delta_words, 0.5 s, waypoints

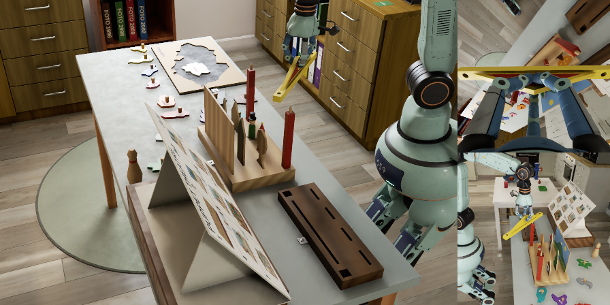R 211 684 1427, -1 100 0, -83 -1 -56, 7, tips 0 -9 145, 6 2 146, -17 10 147. Base. Camera 1878, 0 58 82, 100 -1 0

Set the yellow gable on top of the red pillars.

R left 63 up 28 away 21 tipaway 1 ccw 38 close 7t500506497i492497496m510494496 B500500500
